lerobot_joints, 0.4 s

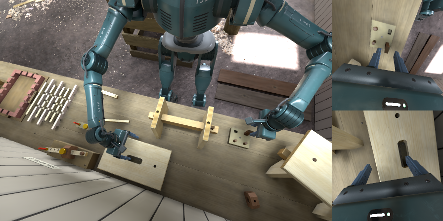R joints 66 25 -72 48 -87 71 -70, 606 -163 78, 3 42 -91, 100 -8 0, 97. L joints 43 69 -51 102 -102 86 -67, 418 376 123, 0 -7 -100, -100 8 0, 36. Torso joints 435. Base. Camera 637 88 826, -31 -16 -94, -22 97 -9
{"right_j1.pos": 66.2, "right_j2.pos": 24.8, "right_j3.pos": -71.8, "right_j4.pos": 48.0, "right_j5.pos": -87.4, "right_j6.pos": 71.4, "right_j7.pos": -69.6, "right_grip.pos": 88, "left_j1.pos": 43.3, "left_j2.pos": 69.1, "left_j3.pos": -50.8, "left_j4.pos": 102.0, "left_j5.pos": -102.2, "left_j6.pos": 86.1, "left_j7.pos": -67.1, "left_grip.pos": 32, "t1.pos": 434.9, "forward.pos": 0.0, "left.pos": 0.0, "turn_left.pos": 0.0}

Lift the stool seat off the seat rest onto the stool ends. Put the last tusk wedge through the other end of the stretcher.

{"right_j1.pos": 64.6, "right_j2.pos": 22.2, "right_j3.pos": -72.3, "right_j4.pos": 44.9, "right_j5.pos": -88.1, "right_j6.pos": 68.9, "right_j7.pos": -71.5, "right_grip.pos": 88, "left_j1.pos": 41.3, "left_j2.pos": 67.7, "left_j3.pos": -52.0, "left_j4.pos": 100.1, "left_j5.pos": -104.2, "left_j6.pos": 83.2, "left_j7.pos": -67.7, "left_grip.pos": 32, "t1.pos": 434.9, "forward.pos": -0.1, "left.pos": 0.0, "turn_left.pos": 0.0}
